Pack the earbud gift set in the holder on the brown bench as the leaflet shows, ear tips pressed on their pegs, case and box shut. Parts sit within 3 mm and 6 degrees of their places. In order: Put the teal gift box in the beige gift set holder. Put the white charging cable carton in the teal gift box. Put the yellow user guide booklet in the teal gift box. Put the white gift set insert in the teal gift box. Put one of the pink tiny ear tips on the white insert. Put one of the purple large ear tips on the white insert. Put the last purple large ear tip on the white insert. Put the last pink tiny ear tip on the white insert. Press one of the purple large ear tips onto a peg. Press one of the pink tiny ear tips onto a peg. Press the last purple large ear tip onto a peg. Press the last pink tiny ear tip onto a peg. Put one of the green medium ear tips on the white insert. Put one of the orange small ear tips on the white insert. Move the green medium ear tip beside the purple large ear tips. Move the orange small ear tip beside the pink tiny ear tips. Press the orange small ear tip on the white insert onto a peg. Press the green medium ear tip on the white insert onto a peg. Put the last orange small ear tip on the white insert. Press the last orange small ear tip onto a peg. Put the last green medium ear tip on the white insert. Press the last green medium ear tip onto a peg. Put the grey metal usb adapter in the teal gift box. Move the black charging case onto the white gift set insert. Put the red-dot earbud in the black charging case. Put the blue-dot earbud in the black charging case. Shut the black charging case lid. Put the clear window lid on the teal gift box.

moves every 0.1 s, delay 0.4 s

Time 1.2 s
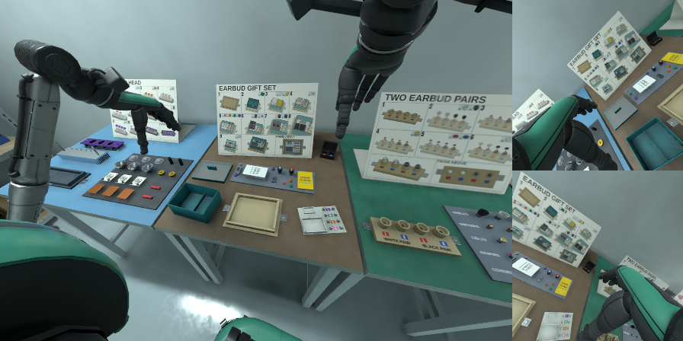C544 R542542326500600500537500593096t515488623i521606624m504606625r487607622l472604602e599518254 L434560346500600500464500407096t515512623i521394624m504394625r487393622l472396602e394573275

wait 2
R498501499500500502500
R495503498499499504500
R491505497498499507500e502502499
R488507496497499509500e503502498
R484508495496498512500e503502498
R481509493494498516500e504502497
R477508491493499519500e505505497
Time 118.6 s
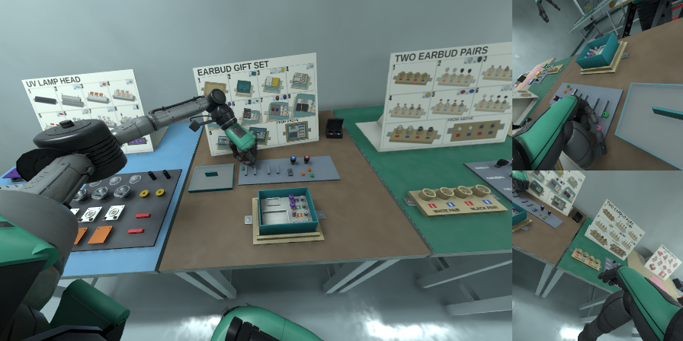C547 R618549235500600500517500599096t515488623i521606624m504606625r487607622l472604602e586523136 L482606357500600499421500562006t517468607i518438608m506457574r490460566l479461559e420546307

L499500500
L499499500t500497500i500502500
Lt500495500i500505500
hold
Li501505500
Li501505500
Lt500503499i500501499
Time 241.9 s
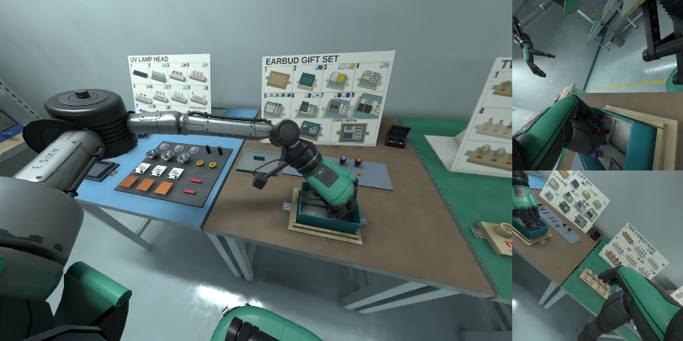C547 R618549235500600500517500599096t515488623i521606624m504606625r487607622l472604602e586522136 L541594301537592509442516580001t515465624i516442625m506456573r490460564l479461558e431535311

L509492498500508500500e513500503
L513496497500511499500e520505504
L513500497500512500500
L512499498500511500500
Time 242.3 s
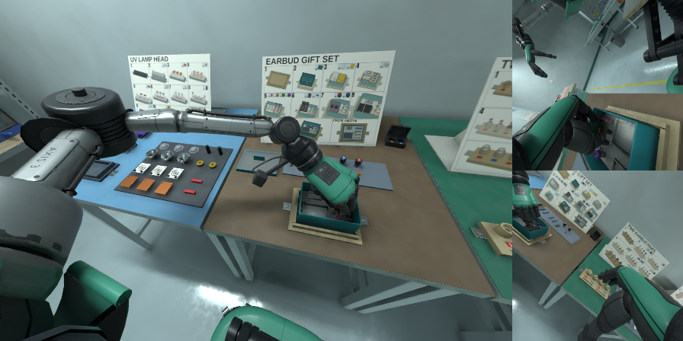C547 R618549235500600500516500599096t515488623i521606624m504606625r487607622l472604602e586522136 L542591301538592509443516581001t515465624i516442625m506456573r490460564l479461558e432533312

L509501498500508500500
L505503498500505500500
L502502499
L501501500
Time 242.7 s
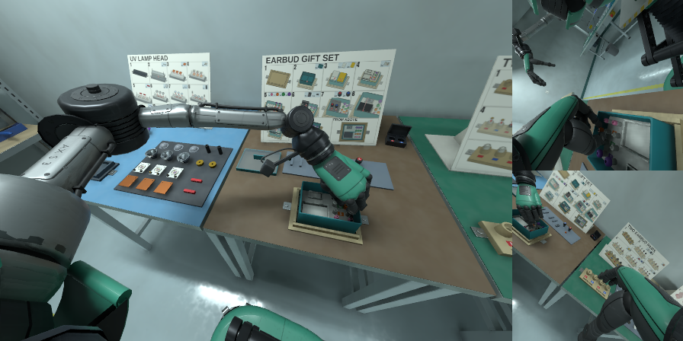C547 R618548234500600500517500599096t515488623i521606624m504606625r487607622l472604602e585522136 L546589300538592503456516588001t515465624i516442625m506456573r490460564l479461558e439535313

hold
hold
hold
hold
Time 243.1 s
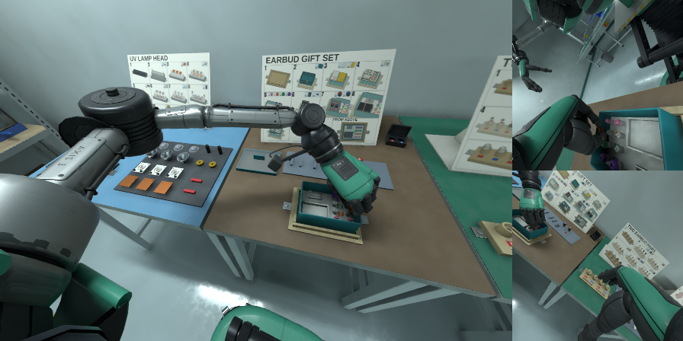C547 R618548234500600500517500599096t515488623i521606624m504606625r487607622l472604602e585522136 L548590299538592500462516591001t515465624i516442625m506456573r490460564l479461558e442536313

hold
L499503500
L498506500
L499507500
L501505500
L501503500
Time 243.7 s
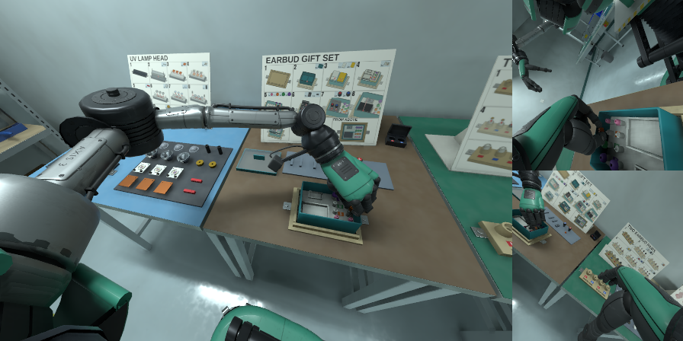C547 R618548234500600500517500599096t515488623i521606624m504606625r487607622l472604602e586522136 L548590299539592500462516591001t515465624i516442625m506456573r490460564l479461558e442536313

L500502500
hold
hold
hold
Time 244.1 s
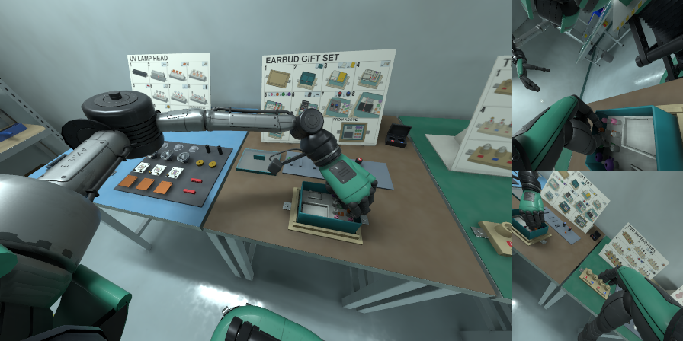C547 R618548234500600500516500599096t515488623i521606624m504606625r487607622l472604602e586522136 L548593299538592500462516591001t515465624i516442625m506456573r490460564l479461558e442538313

L499500501
hold
Lt500499500
Lt500501500i500499500
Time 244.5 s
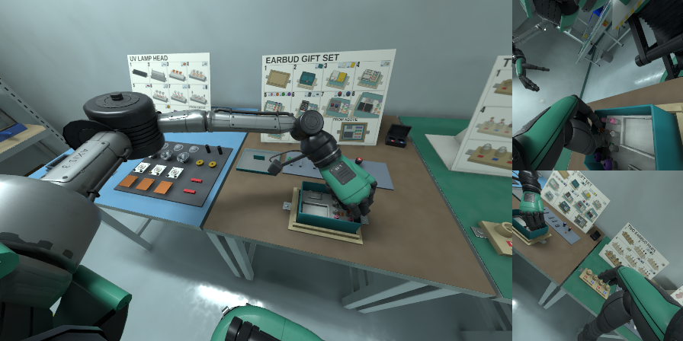C547 R618548234500600500517500599096t515488623i521606624m504606625r487607622l472604602e585522136 L548593299538592500462516591001t515465624i516442625m506456573r490460564l479461558e442538313

Lt500502500
Lt500502500i500498500
hold
hold
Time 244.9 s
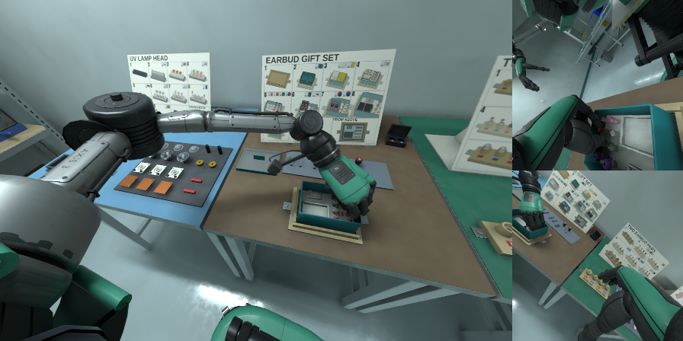C547 R618548234500600500517500599096t515488623i521606624m504606625r487607622l472604602e585522136 L548593299539592500462516591001t515465624i516442625m506456573r490460564l479461558e442538313

Lt500501500i499498500m500500501r500500501l500500501
hold
hold
hold
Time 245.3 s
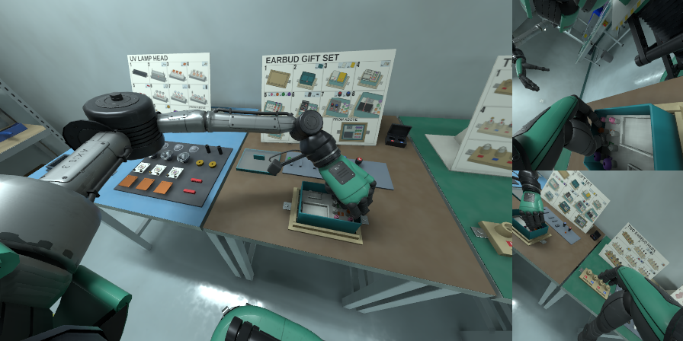C547 R618548234500600500517500599096t515488623i521606624m504606625r487607622l472604602e585522136 L548593299538592500462516591005t514468624i516440625m506456573r491460565l479461559e442538313

L499495500i500498501
L499489500500501500500
L499485500502502501500e501488500
L499485499504503503500
L501488498507504505500
L503493498508506507500m500500501
L504496498507505506500t501501501r500500501
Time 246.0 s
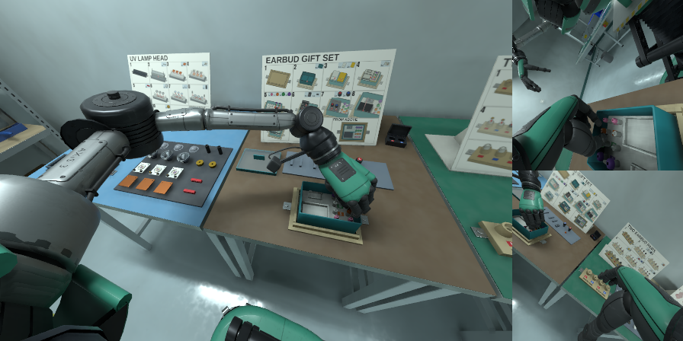C547 R618548235500600500517500599096t515488623i521606624m504606625r487607622l472604602e586522136 L547590300538592501463515592006t514468624i516438626m506456574r490460565l479461559e442536313

L503498499505504504500
L501499499503502502500
hold
hold
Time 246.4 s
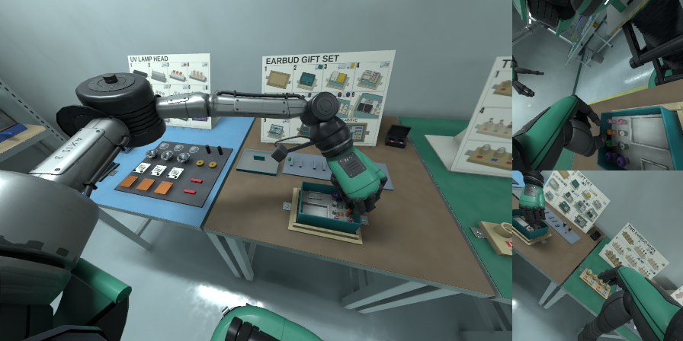C547 R618549235500600500517500599096t515488623i521606624m504606625r487607622l472604602e585522136 L548587299531595508468503595006t515468624i516438626m506456574r491460566l479461559e447530313

L500499500
Lt500494500i501506500
hold
Lt500494500i501507500
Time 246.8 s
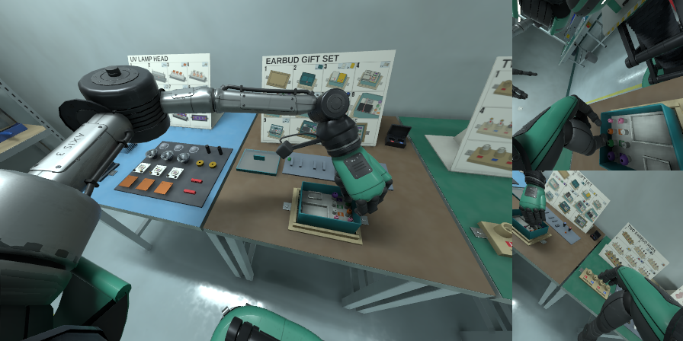C547 R618549235500600500517500599096t515488623i521606624m504606625r487607622l472604602e586522136 L548587299529595510470500595007t515469625i516438626m506456574r491460566l479461559e448529313

Lt499494500i500507500
Lt499494499i500506499
Lt500497499
Lt500498499m500500499r500500499
Li500503499l500500499
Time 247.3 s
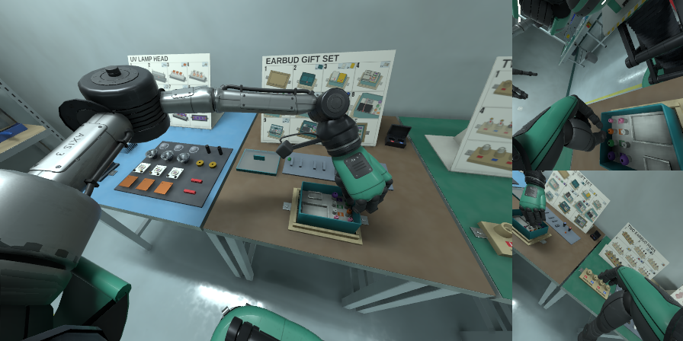C547 R618549235500600500517500599096t515488623i521606624m504606625r487607622l472604602e586522136 L548586299530595510470500595000t515463625i517444626m506456574r491460566l479461559e448529313

Lm500500498r500500498
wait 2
L500505500t501495499i501505499m500500499l501500499
L501510500500499500500m500500498r499499498l501499498
L501512499m500500497
L500510499t501494498i501506498r500499498l500499498
L500507500m500500498r500499498e501500500
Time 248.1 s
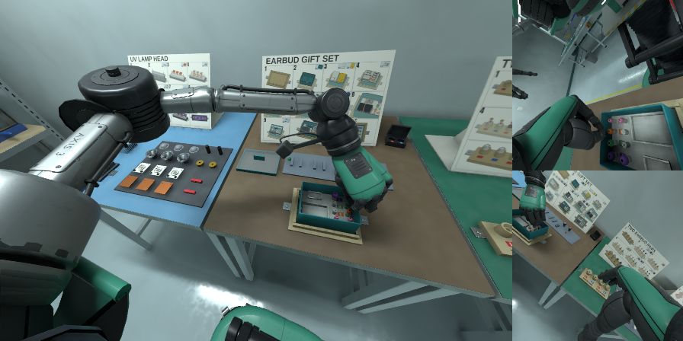C547 R618549235500600500517500599096t515488623i521606624m504606625r487607622l472604602e586522136 L548586299530595510470500595000t515460624i516448626m506456572r491460564l478461558e448529313

L500504500
L500503500t501492498i501507498
L499505500i501508497
L499506500t501493498
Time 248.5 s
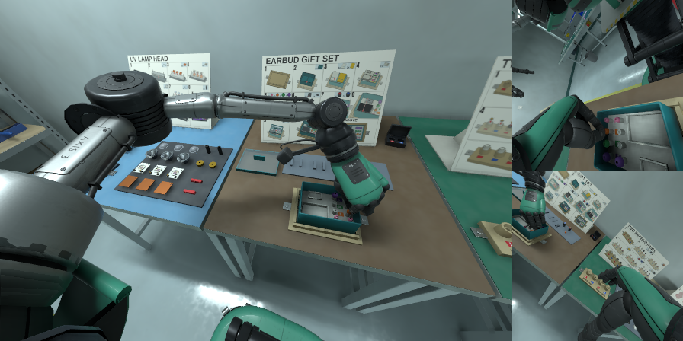C547 R618549235500600500517500599096t515488623i521606624m504606625r487607622l472604602e585522136 L549591299529595510469500595000t515460625i517449626m507456570r490459562l479460556e449531313

L499507500t501498500i499500500m500500501r500501501l500501501
Lt502498500i500498501m500501503r500501503l500501502
L499505501m500501504r500501503l500501503
Lt504487496i502513495m500500501r500500501l501500501
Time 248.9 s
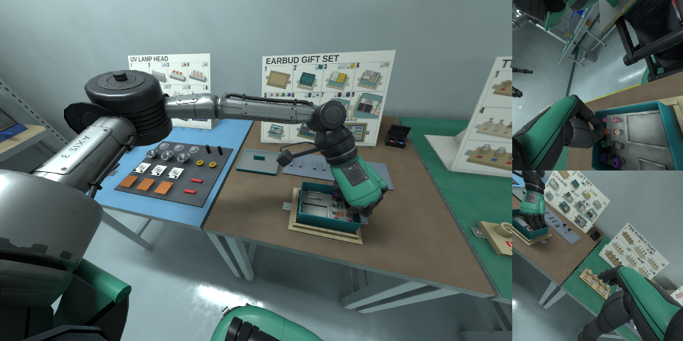C547 R618549235500600500517500599096t515488623i521606624m504606625r487607622l472604602e586522136 L549592299530595510469500595000t514458624i517450625m507456569r490458561l479460555e449531313

L501505500t503492498i501510496m500499498r500499498l501500498
Lt504492498i502509497
L502505500t505490497i501507497m500500498r500499498l500499498
L502505501t506489497i501507497m500500498r500500498l500499498
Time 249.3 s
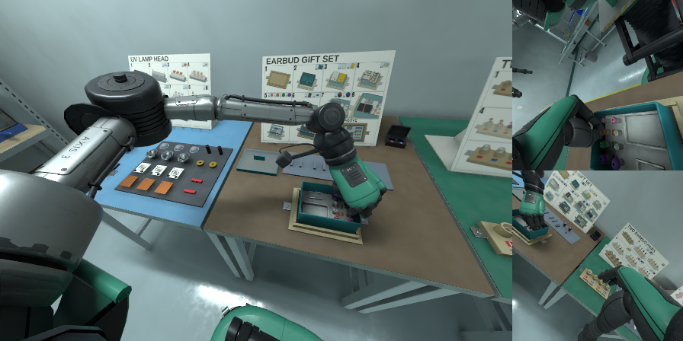C547 R618549235500600500517500599096t515488623i521606624m504606625r487607622l472604602e586522136 L548592299530595510469500595000t512456624i517449625m507457572r490460564l478461558e449531313

L502505502t506492498i501504499
L501505503
L501505503l500500501
Lm500500501r500500501
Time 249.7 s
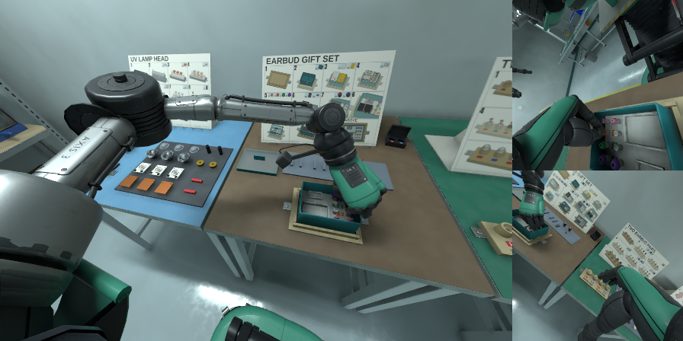C547 R618549235500600500517500599096t515488623i521606624m504606625r487607622l472604602e586522137 L549592299530595510469500595000t510457624i518454624m507456569r490459562l479460556e449531313

hold
L500505501
hold
hold
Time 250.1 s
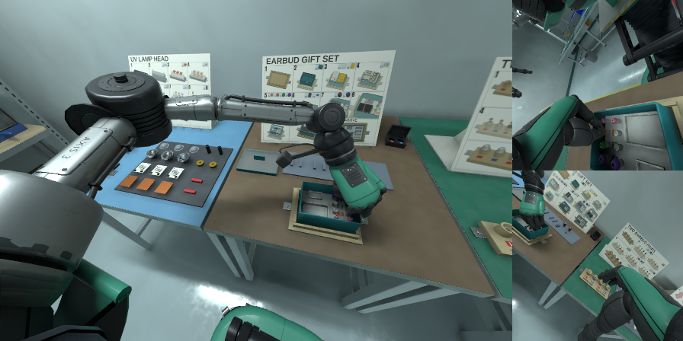C547 R618549235500600500517500599096t515488623i521606624m504606625r487607622l472604602e586522137 L549592299530595510469500595000t510456624i518455624m507456568r490459560l479460554e449531314

hold
hold
L500505502
hold
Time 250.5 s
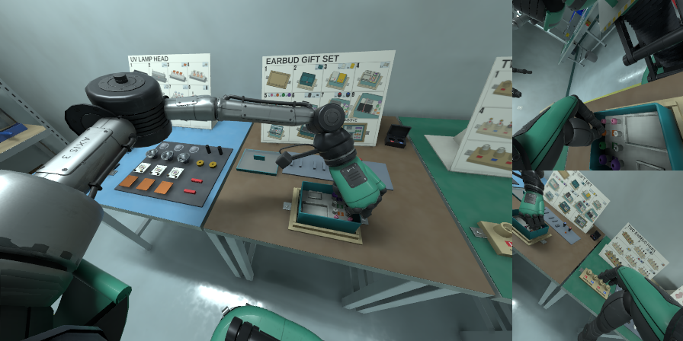C547 R618549235500600500517500599096t515488623i521606624m504606625r487607622l472604602e586522136 L548592299530595510469500595000t508456624i518455624m507456569r490459561l478460555e449531314

hold
L501500502
L501494503
L503488507t507497499i499500500m500500501r500500501l501501501
L503484511t507505500i498491501m500501504r500500502l500500502
L503486512t507510501i498483503m500501505l500500502e503493499
L503491512t507510501i498485502r500500502l500500502
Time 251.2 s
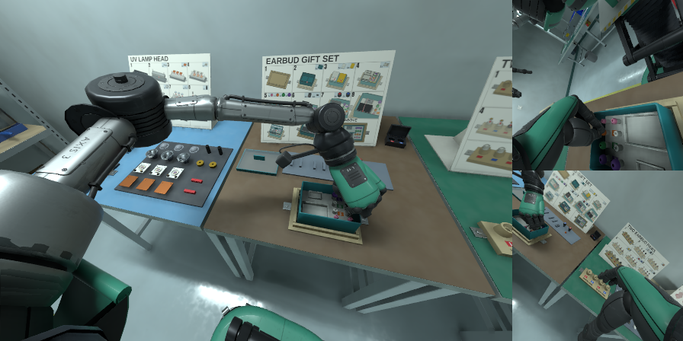C547 R618549235500600500517500599096t515488623i521606624m504606625r487607622l472604602e586522136 L548592299530595510469500595000t508456624i519455624m507456569r490459561l478460555e449531313

L502497508r500500502
Ll500500501
Lr500500502l500500501
Lt500495500i500504500r500501502l501501501
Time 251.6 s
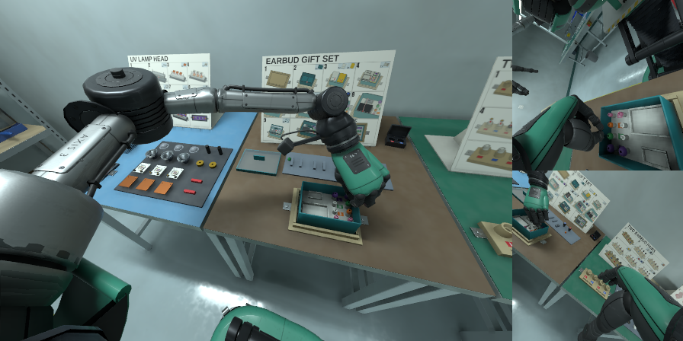C547 R618549235500600500517500599096t515488623i521606624m504606625r487607622l472604602e586522136 L550587304530595510469500595000t514465625i516441626m507457574r490459563l478460558e450529313

Lt500494500i500506500
Lt500494500i501507500
Lt500494500i501507500
hold
Lt500494498i501508498r500500499
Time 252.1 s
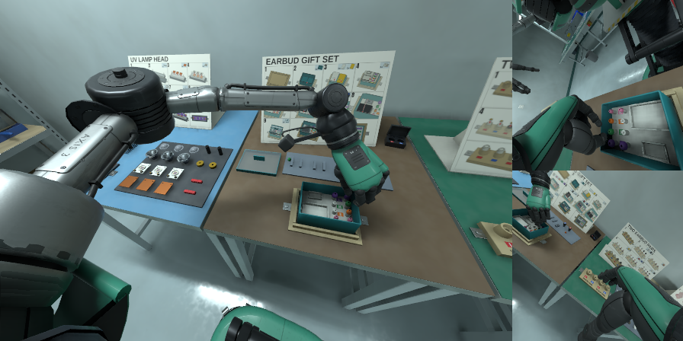C547 R618549235500600500517500599096t515488623i521606624m504606625r487607622l472604602e586522136 L550587305529595510469500595003t515466625i516440626m507457574r490459566l479460559e450530313

Lt501488496i502513496m500500497r500500497l500500498
Lt501494498i501505498l500500497
Lt500495499m500500497r500500497
Lt500497499i500499500r499499498l500499499
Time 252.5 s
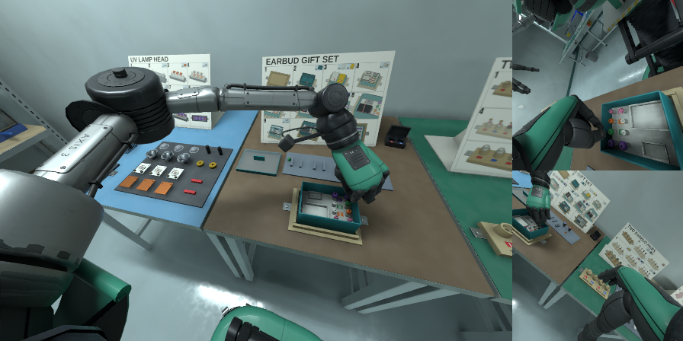C547 R618549235500600500517500599096t515488623i521606624m504606625r487607622l472604602e586522136 L550587305529595510469500595000t515460625i517447626m507457574r490460566l479461559e450530313

Lt500497499m500500501r499499501l500500501
Lm500500502r500500502l500500502
Li500498500m500500503r500500502
Lr500500502l500500502
hold
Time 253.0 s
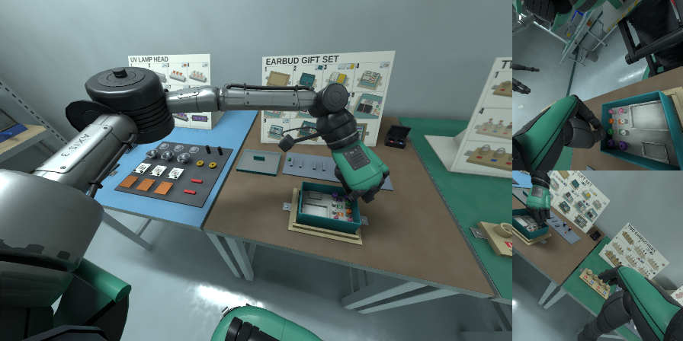C547 R618549235500600500517500599096t515488623i521606624m504606625r487607622l472604602e586522136 L550587305529595510469500595000t515461625i517450625m507457571r490459563l479461557e450530313

L500499500t500497499
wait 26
L500505500
L500511500
L500513500
L500511501
L500507501
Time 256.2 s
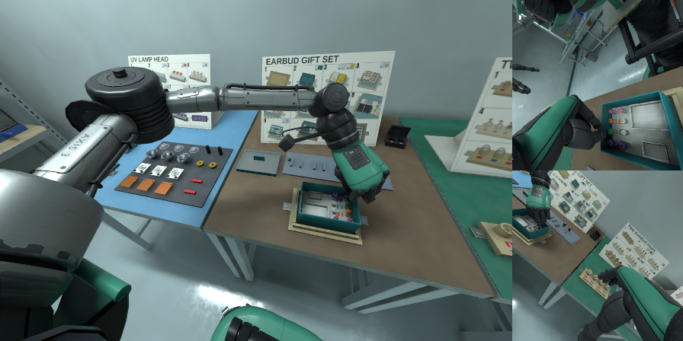C547 R618549235500600500517500599096t515488623i521606624m504606625r487607622l472604602e586522136 L550586305529595510469500595000t515461625i517450625m507457574r490460566l478461560e450530313

L500504500
L500503500t501489497i501507497r500500499l501500499
L500505500t501488497i501508497m500500498r500500498l501500498
L499506500t500497500i499497501m500500497r500500497l500500497
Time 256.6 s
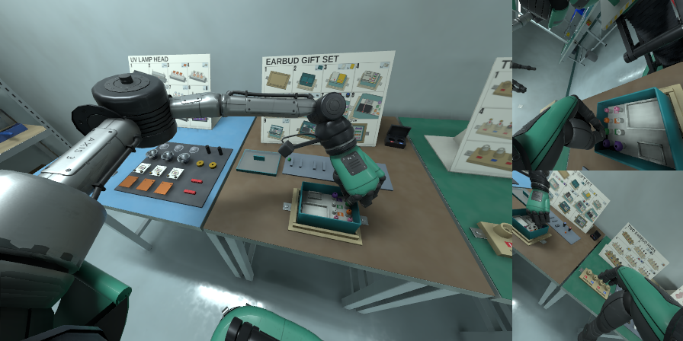C547 R618549235500600500517500599096t515488623i521606624m504606625r487607622l472604602e586522136 L550591305529595510469500595000t515461625i517450625m507457574r490460566l478461560e451532313

L499507500t503488497i501506498
Lt503490497i501505498m500500498r500499498l500499498
Lt504491497i501507497m500499498
Lr500500498
